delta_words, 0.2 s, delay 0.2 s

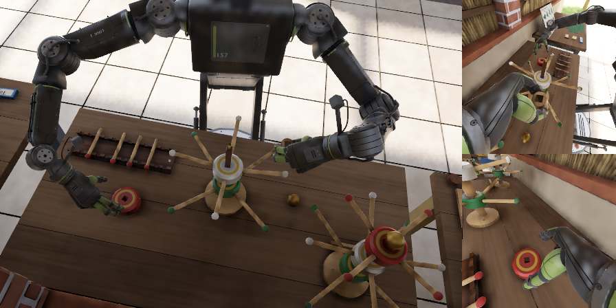R -318 977 443, 44 86 26, 52 -1 -85, 96, tips 15 -12 123, 24 106 124, 6 106 125, -10 40 66, -21 39 59. L 186 764 496, -21 77 60, 88 -12 46, 27, tips 15 -25 124, 25 -66 125, 7 -68 125, -10 -42 56, -22 -41 51. Base. Camera 1073, 4 85 52, 100 -5 0

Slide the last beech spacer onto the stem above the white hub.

R right 0 tipaway 0t500500500i500500500m500500500r500500500l500500500 L left 90 up 53 near 47 tipnear 6 cw 8 tipleft 2 close 15t503480494i498510497m499511496r500499500l500500501
